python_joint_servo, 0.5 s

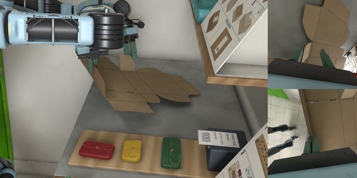R joints 111 21 -101 109 82 -65 -1, 425 7 125, 8 24 -97, 100 0 9, 3. L joints 82 22 -49 61 72 -84 32, 637 159 97, 8 -41 -91, 8 -91 42, 56. Torso joints 455. Base. Camera 78 -1292 694, 33 84 -43, 94 -35 4
right.servo_j([1.931, 0.364, -1.771, 1.898, 1.423, -1.139, -0.015])
right.gripper.move(0.003)
left.servo_j([1.425, 0.383, -0.858, 1.057, 1.255, -1.468, 0.559])
left.gripper.move(0.056)
torso.move(0.455)
base.move(0.000, 0.000, 0.000)

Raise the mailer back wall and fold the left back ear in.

right.servo_j([1.884, 0.358, -1.800, 1.895, 1.363, -1.111, -0.004])
right.gripper.move(0.004)
left.servo_j([1.518, 0.262, -1.043, 0.975, 1.049, -1.536, 0.598])
left.gripper.move(0.009)
